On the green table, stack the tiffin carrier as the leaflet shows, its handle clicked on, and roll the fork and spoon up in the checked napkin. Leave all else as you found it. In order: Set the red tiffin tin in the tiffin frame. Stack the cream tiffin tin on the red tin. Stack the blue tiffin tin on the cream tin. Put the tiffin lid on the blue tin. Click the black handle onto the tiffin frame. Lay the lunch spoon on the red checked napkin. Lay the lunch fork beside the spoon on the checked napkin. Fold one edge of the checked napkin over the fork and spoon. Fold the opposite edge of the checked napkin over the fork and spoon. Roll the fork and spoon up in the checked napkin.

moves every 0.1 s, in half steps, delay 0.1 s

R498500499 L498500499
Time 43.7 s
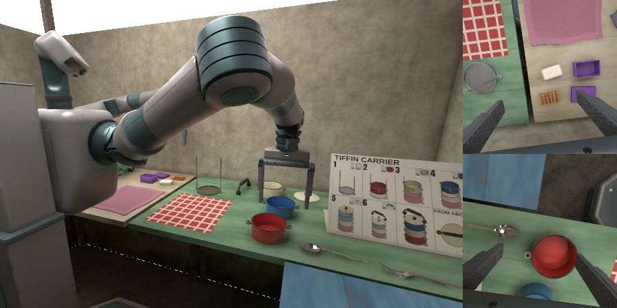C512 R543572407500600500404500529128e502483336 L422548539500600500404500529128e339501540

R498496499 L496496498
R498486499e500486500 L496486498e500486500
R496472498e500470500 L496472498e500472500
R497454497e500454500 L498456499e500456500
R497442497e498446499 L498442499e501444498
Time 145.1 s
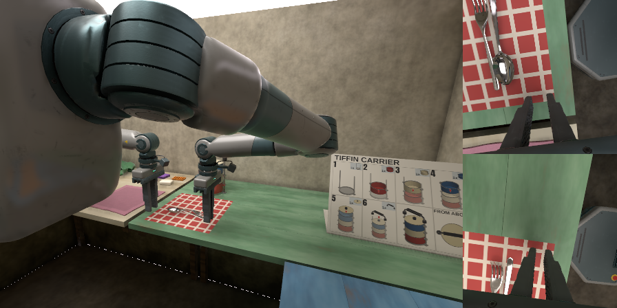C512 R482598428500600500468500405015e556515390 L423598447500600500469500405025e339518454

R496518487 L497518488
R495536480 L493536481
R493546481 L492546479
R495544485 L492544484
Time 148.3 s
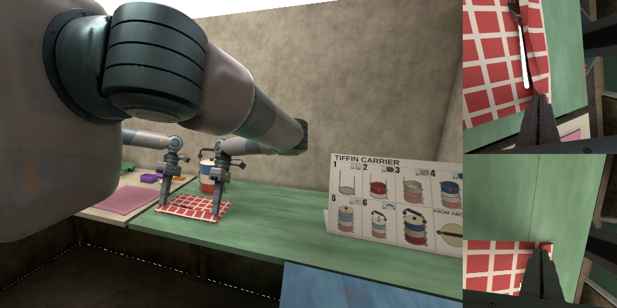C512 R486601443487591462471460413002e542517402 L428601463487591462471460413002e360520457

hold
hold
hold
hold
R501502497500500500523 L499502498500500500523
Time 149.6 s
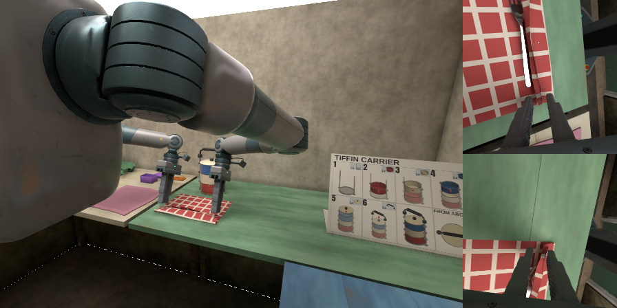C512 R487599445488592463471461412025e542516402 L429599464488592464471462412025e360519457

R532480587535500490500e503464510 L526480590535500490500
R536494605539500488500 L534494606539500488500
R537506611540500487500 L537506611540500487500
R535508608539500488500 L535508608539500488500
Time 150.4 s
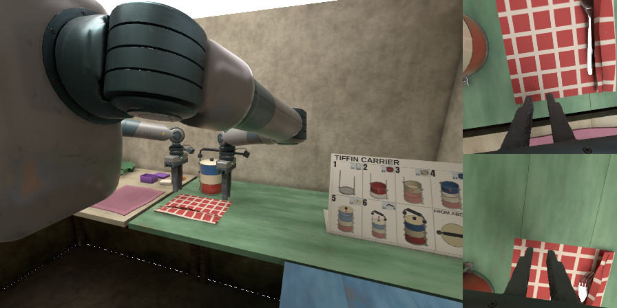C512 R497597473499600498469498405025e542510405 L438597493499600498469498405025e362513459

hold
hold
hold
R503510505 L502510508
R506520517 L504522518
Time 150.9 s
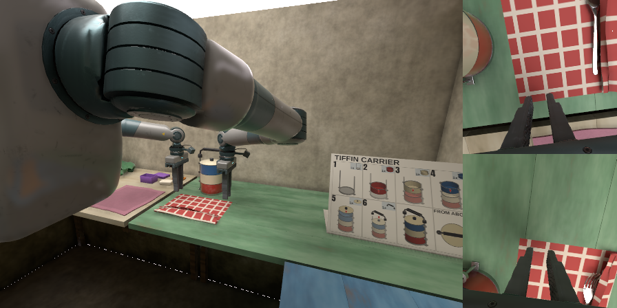C512 R497597475500600500469500405025e542510405 L438597494500600500469500405025e363513459

R510538530 L510540530
R512550539 L511552537
R510552529 L508552530
R503542516 L505542515
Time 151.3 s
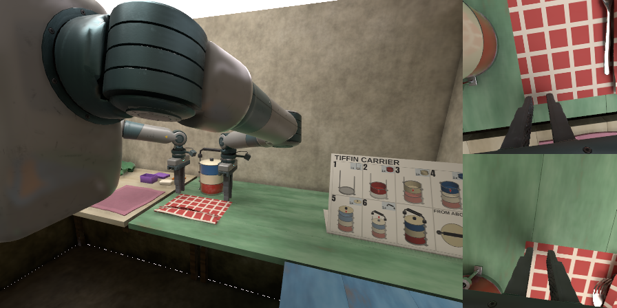C512 R499602479499600500469500405025e538513406 L439602498500600500469500405025e367516458

R502524504 L500524504
hold
R501506497
hold
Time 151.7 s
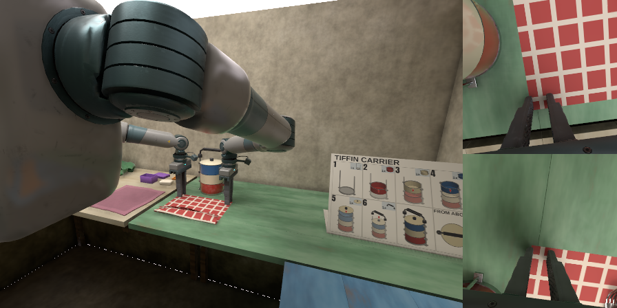C512 R499607481499600500469500405025e535516407 L440607501500600500469500405024e370518457

hold
R501506497500500500490 L498506496500500500490
R500506496500500500490 L498506496500500500490
R500506496500500500490 L497506495500500500491
R499506494499500498492 L497506495500500500493
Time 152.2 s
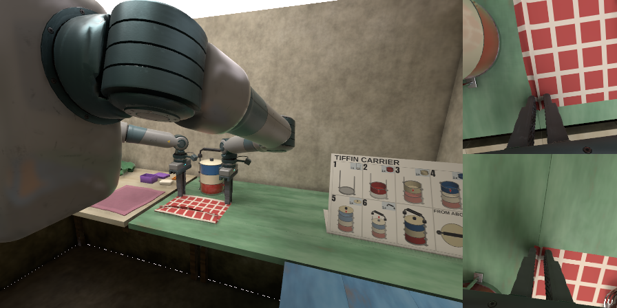C512 R499607481499600500469500405015e535516407 L440607501500600500469500405015e370518457

R499506494499500498493
R500506496500500500495 L498506496500498500495
Re501496502
R500506496500500500500
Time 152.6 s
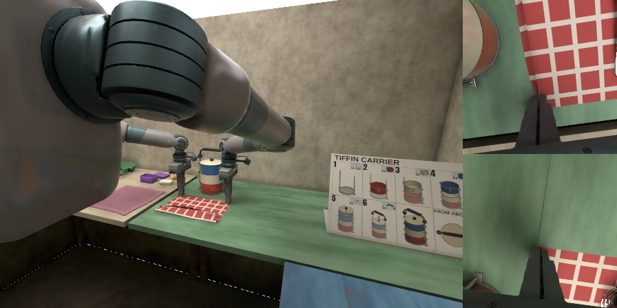C512 R499607481500600500469500405001e535516407 L440607500500600500469500405002e370518457

L498506496500500500500
hold
hold
hold
R497492495 L498492492
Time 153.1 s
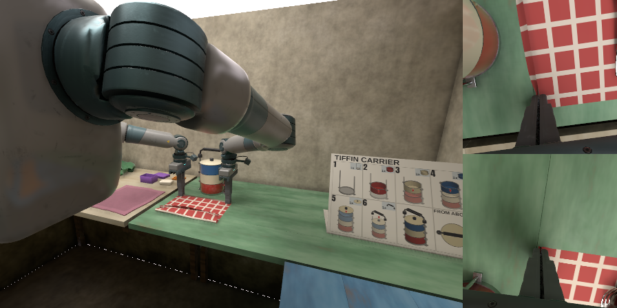C512 R499607481500600500469500405001e535515408 L440607500500600500469500405002e369518457

R495474489502500499500 L498474487502500499500
R489442477510500497500 L497442475510500497500
R484412463517500494500 L491412460517500494500
R481400443523500493500 L483398442523500493500e414442511
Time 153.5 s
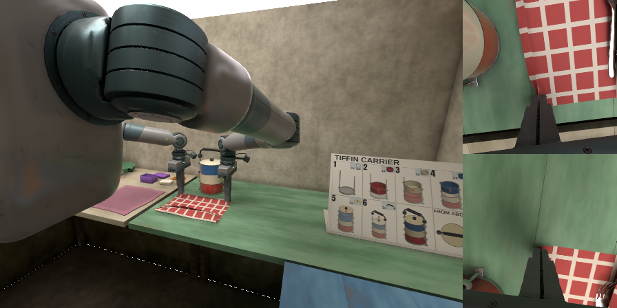C512 R498603480501600502469502405001e538513407 L440603499501600502469502405002e367516458

R476400427523500493500 L476402427523500493500
R472416411523500493500 L470416412523500493500
R469430400523500493500 L469432400521500492500
R465452388522500494500e547480459 L465452388521500492500
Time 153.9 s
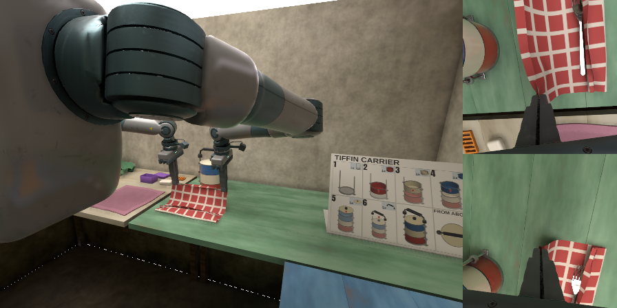C512 R494585467506598518469518407001e550504399 L436585486505598518470519407002e352507459

R462472383522500494500e533490468 L462470381521500492500
R461498379519500493500e524514472 L461496379522500494500
R462520381519500493500e509532482 L461518379520500495500
R462538387519500493500 L462538387519500493500
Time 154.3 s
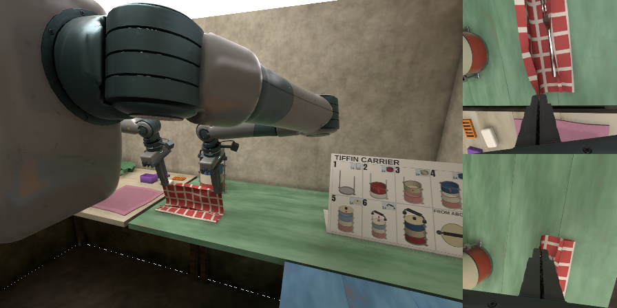C512 R488581448510595530471532410001e557502393 L430581467510595530471532410002e341506458

R465552397519500493500 L467554396517500494500
R469564410517500494500 L472564411517500494500
R474570424515500495500 L476570425515500495500
R479574439512500497500 L482574440513500496500
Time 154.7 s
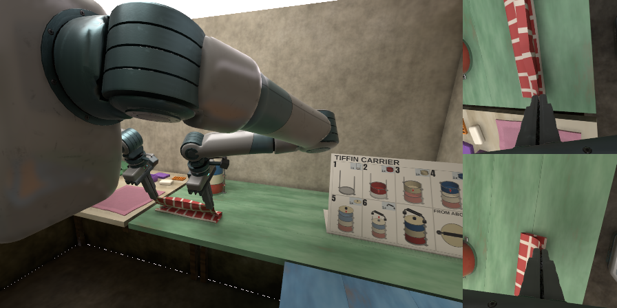C512 R483588433513591539472541413001e556512391 L425588452513591539472541413002e338516454

R485572452510500497500 L483572452510500497500
R490562467 L490562465
R493550477 L493550477504500498500e502532486
R496532487502500499500 L496532487e503516492
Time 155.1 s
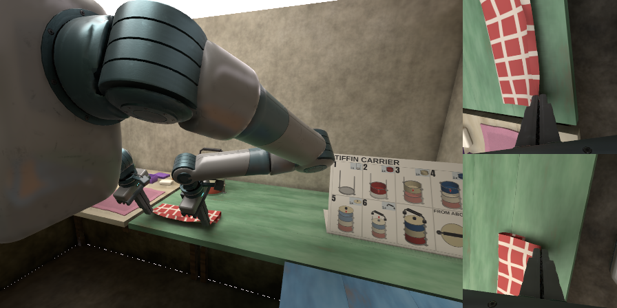C512 R480600424515588545472547416001e553525389 L422600443514588545473547416002e337528450

L497516495502500499500e500508496
L498506496e499504498
hold
hold
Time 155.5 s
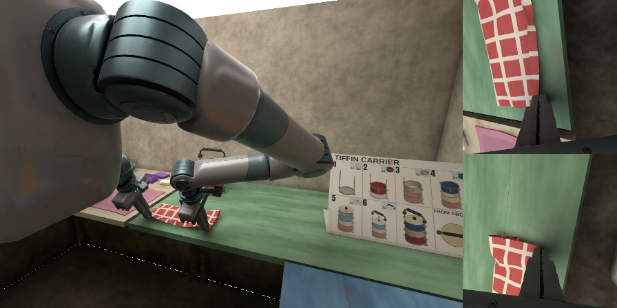C512 R480603423515588545473548416001e552528388 L422603442515588545473548416002e338530449

hold
R499500498502500499528 L499500498500500500528
hold
R499502498
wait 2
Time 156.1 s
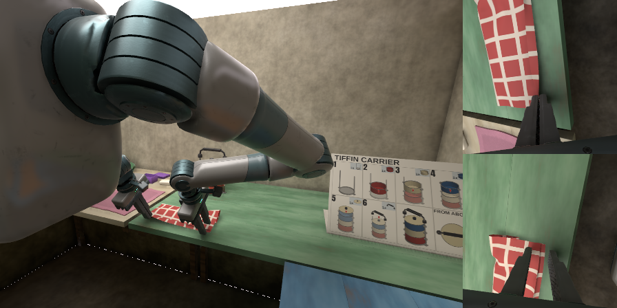C512 R480603423515588546473548417029e552528388 L422603442515588545473548416002e337530449

hold
R501492497498500501500 L499492498
R502476495495500503500 L498478496496500502500
R504464500487500504500 L497464504487500504500
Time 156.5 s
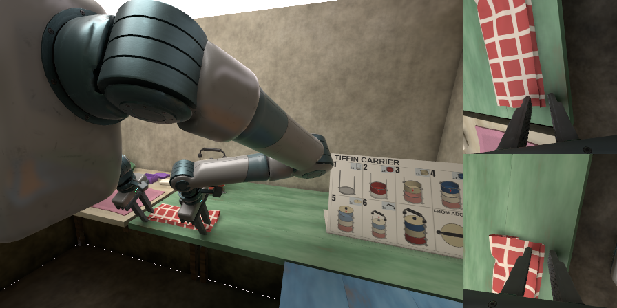C512 R480603423515588546473548417029e552528388 L422603442515588545473548416030e337530449

R508458512475500508500 L500460513473500509500
R511464526463500511500e522422514 L505464529463500511500
R514472538456500515500e520422513 L512474539456500515500
R515480544454500516500e512430514 L515480544454500516500
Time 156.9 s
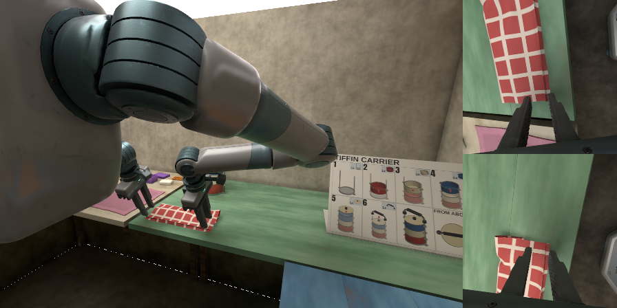C512 R481597424512593535471537412029e555520389 L421597444511593535471536411030e337522452

R513484545454500516500 L515484544453500514500
R510486539459500516500 L514486538459500511500
R506490530469500513500 L511488528469500509500
R504494518479500508500 L508492516480500505500
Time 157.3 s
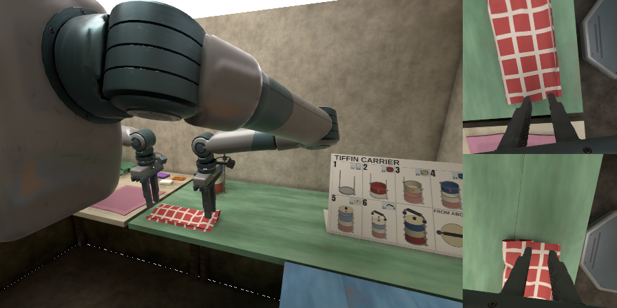C512 R483594431505599512469513406029e557510392 L424594451503599512469512406030e339513456

R502496508 L504496507
hold
hold
L500502500500500500500
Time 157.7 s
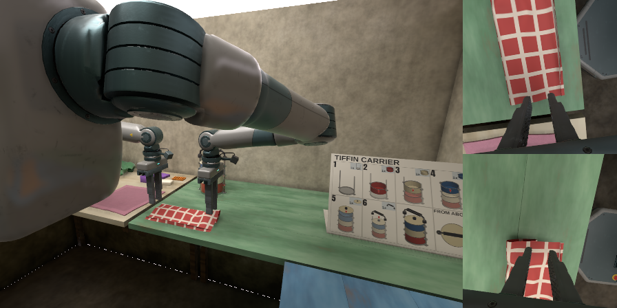C512 R484593435500600500469500405029e556508393 L425593454500600500469500405030e341512456

hold
hold
R503508505 L500506504500498500500
R505516515500498500500 L502516513
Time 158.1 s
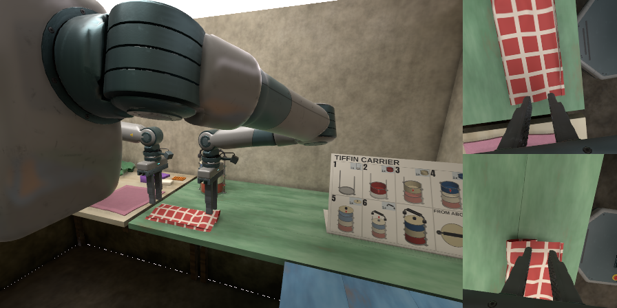C512 R484593435500600500469500405029e556508393 L425593454500600500469500405030e341512456

R509532531 L503532525500496500500
R510546539500496500500 L505548533
R509556531 L503558525
R504560518 L502560513
